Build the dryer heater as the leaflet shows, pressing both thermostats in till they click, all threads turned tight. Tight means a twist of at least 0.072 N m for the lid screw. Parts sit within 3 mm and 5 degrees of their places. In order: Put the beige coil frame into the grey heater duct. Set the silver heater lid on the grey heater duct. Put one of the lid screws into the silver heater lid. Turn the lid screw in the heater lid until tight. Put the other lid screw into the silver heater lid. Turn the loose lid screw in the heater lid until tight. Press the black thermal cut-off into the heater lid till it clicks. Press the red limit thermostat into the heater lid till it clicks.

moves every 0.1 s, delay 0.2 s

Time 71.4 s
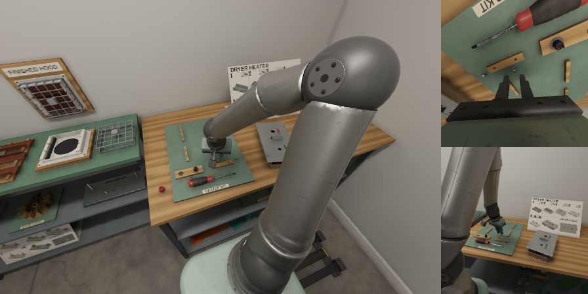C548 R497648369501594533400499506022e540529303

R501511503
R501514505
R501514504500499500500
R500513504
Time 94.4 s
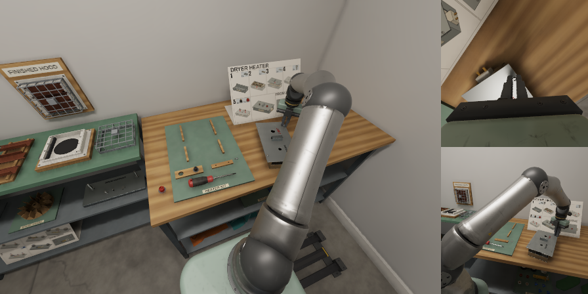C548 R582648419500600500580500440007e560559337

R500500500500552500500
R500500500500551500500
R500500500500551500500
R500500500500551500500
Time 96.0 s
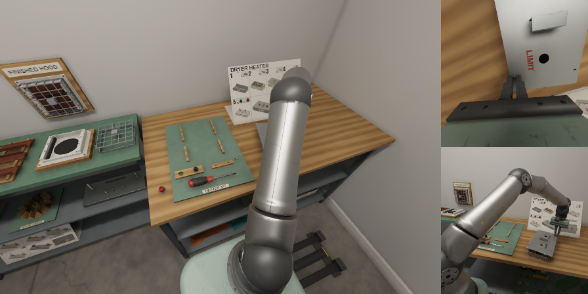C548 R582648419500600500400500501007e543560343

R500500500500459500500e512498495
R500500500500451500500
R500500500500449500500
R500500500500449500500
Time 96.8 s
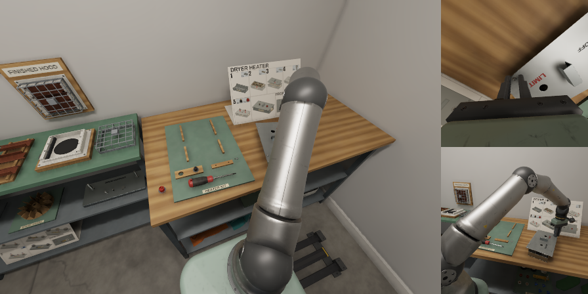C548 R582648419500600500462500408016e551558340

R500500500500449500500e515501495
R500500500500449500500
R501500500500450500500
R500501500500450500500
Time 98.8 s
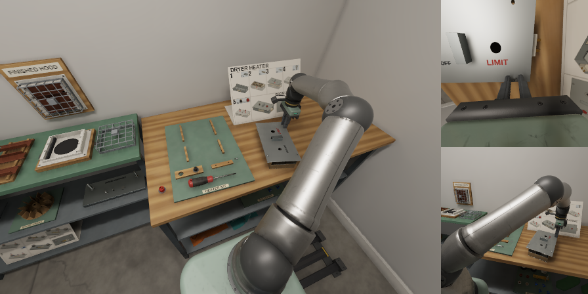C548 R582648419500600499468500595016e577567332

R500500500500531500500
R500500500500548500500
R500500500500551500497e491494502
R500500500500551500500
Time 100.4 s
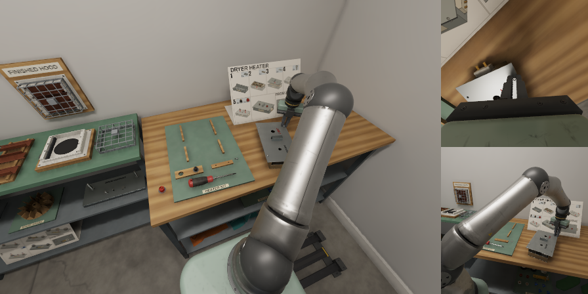C548 R582648419500600500593500463008e562560336

R500500500499550500500e491500504
R500500500500551500500
R500500500500551500500
R500500500500551500500
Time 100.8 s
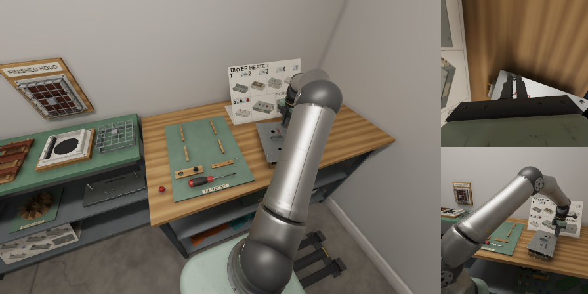C548 R582648419500600500532500405008e556559338

R500500500500551499500
R500500500500551499500
R500500500500550500500
R500500500500550500500
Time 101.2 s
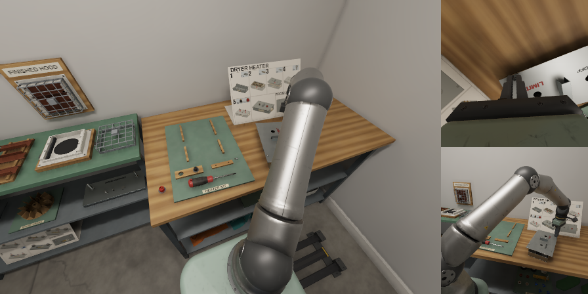C548 R582648419500600500456500410008e550559340

R500500500500551500500e491501504
R500500500500551500500
R500500500500547500500
R500500500499529500500
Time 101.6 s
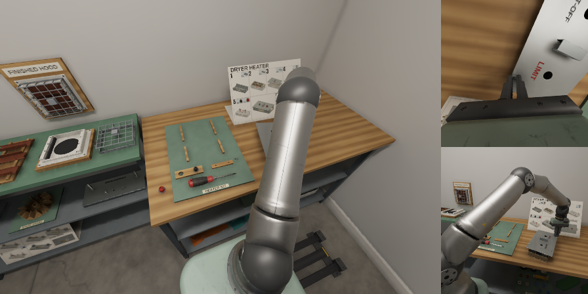C548 R582648419500600500410500457008e547559342

R500500500500510500500
hold
hold
R500500500500478500509
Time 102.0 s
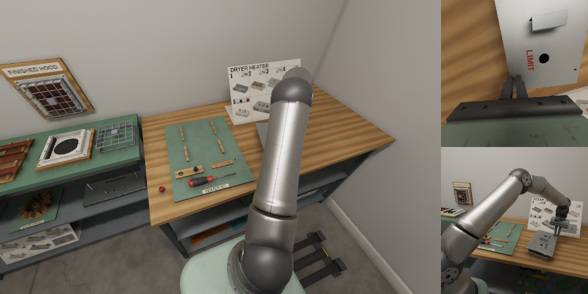C548 R582648419500600500400500501008e544559343

R500500500500457500500
R500500500500450500500
R500500500500449500500
R500500500500449500500e514499495
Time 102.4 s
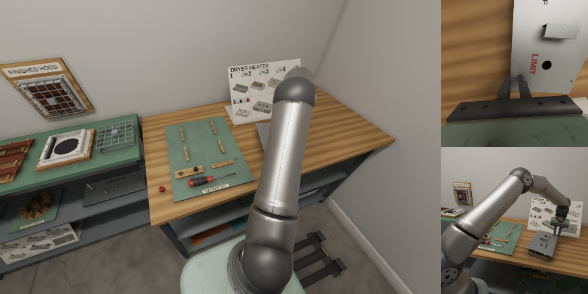C548 R582648419500600500405500469017e545559342

R500500500500449500500
R500500500500449500500
R500500500500449500500
R500500500500450500500
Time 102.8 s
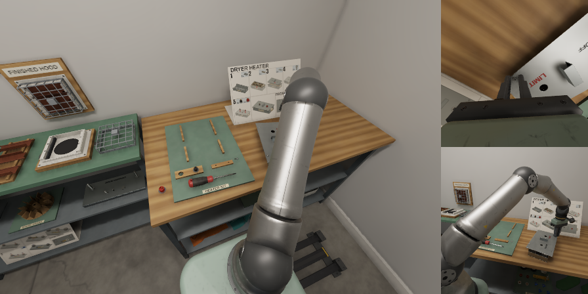C548 R582648419500600500453500412017e551559340

R500500500500450500500
R500501500500449500500e515502495
R500501499500449500500
R500500499500449500500
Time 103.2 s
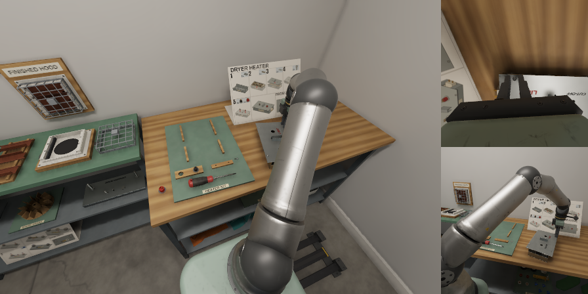C548 R582648419500600500528500404017e555559338

R500500500500449500500
R501500500500449500500
R501500500500449500500
R499500500500449500500
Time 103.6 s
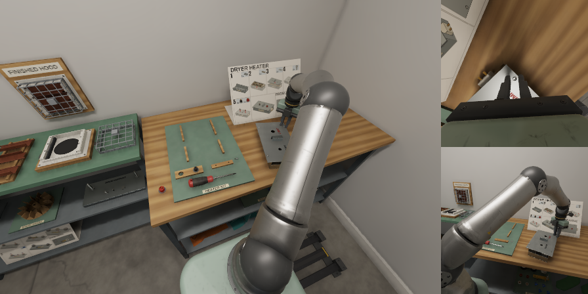C548 R582648419500600500592500460017e562560336

R500500501500449500500
R500500500500450500500e514506497
R500500500500449500500
R500500500500449500500
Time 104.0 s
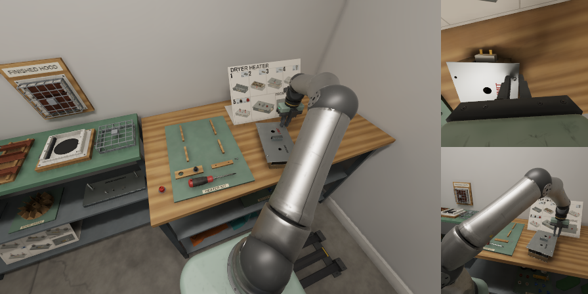C548 R582648419500600500593500536017e568562334

R500500500500449500500
R500500500500450500500
R500500500500449500500
R500500500500449500500e513508497
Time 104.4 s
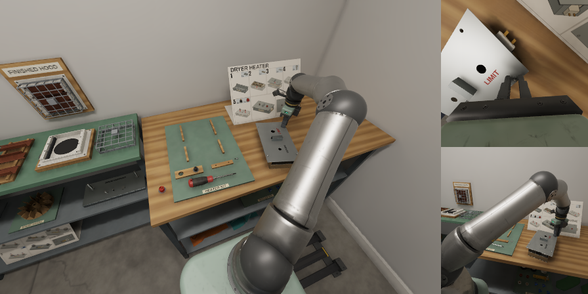C548 R582648419500600500542500591017e572564333

R500500500500449500500
R500501500500449500500
R500500500500456500490
R501500499500492500500
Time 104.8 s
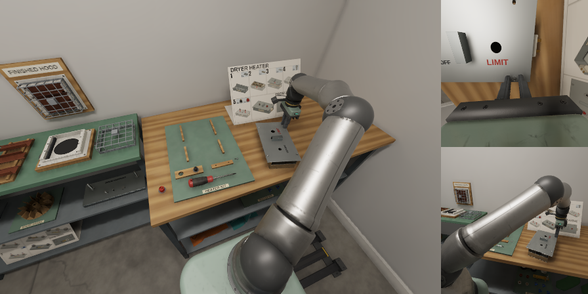C548 R582648419500600500467500594017e577567332

R500500500500531500500
R500500500500549500500e492494502
R500500500500552500497
R500500500500551500500
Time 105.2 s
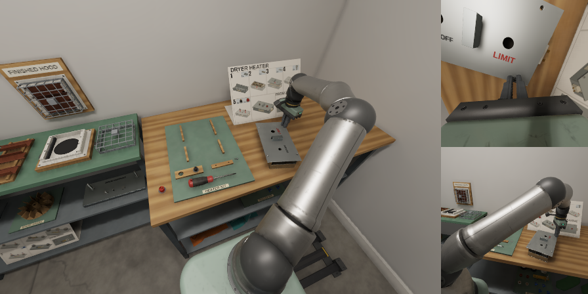C548 R582648419500600500462500593007e577567332

R500500500500551500500
R500500500499551500500
R500500500499551500500
R500500500500551499500e491496503
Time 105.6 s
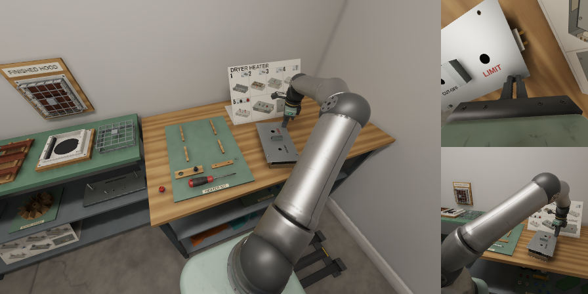C548 R582648419499600500539500592007e572564333

R500500500500551499500
R500500500500550500500
R500500500500550500500
R500500500499551500500
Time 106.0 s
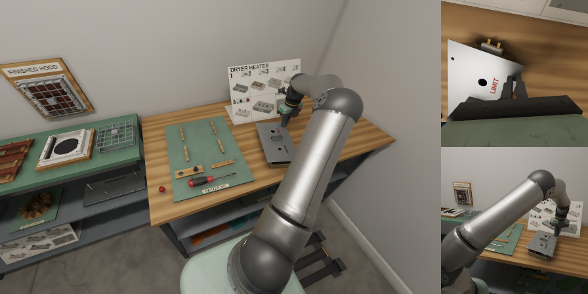C548 R582648419500600500595500530007e566561334

R500500500499551500500
R500500500500551500500
R500500500500551500500
R500500500500551500500
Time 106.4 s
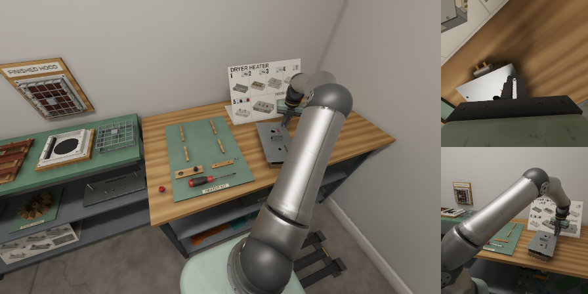C548 R582648419500600500593500464007e562560336

R500500500500551500500e491498503
R500500500500551500500
R500500500500551500500
R500500500500551500500
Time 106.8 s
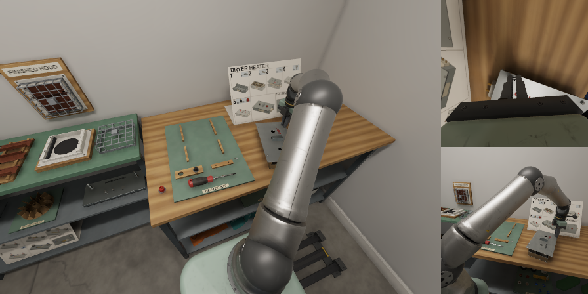C548 R582648419500600500541500409007e557559338

R500500500500551500500
R500500500499551500500
R500500500499551500500
R500500500500551499500e490500503
